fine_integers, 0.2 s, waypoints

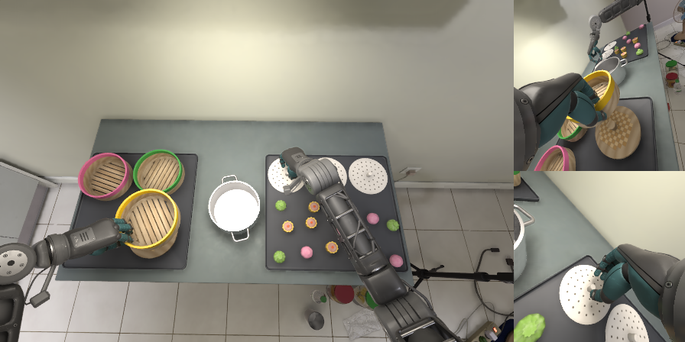R 516 -105 56, 0 0 -100, 94 34 0, 29, tips 15 24 124, 24 68 125, 6 69 126, -10 40 66. L 279 344 155, 8 -12 -99, -54 83 -15, 0, tips 16 -38 124, 21 -53 126, 4 -50 123, -13 -50 122. Base. Head 0 69. Camera 216 0 818, 36 0 -93, 0 -100 0
51565,-10462,5639,18066,25646,32,2915,1507,2447,12435,2379,6842,12512,607,6883,12563,-969,3994,6612,27877,34360,15543,-8786,29659,-2178,0,1627,-3812,12399,2142,-5316,12634,370,-5014,12333,-1277,-5027,12216,0,0,0,4,12000

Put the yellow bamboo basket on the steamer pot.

51574,-10497,5677,18066,25646,34,2911,1518,2435,12371,2379,6862,12516,688,6863,12489,-969,3990,6547,29158,29807,16005,-8462,29779,-2243,0,1763,-7422,10492,1835,-2699,11321,466,-4448,11992,-1123,-4334,11888,-2,3,0,0,12000
